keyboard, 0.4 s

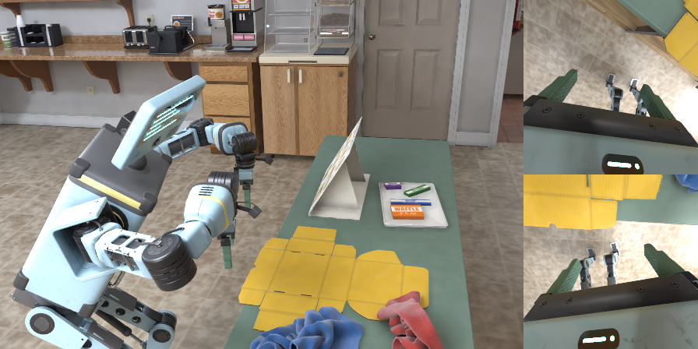R -129 788 1268, 0 100 0, 1 0 -100, 110. L -90 838 1715, 0 100 0, 1 0 -100, 110. Base. Camera 952, -2 40 92, 100 5 0

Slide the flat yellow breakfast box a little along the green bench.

B 3 60 -6.4
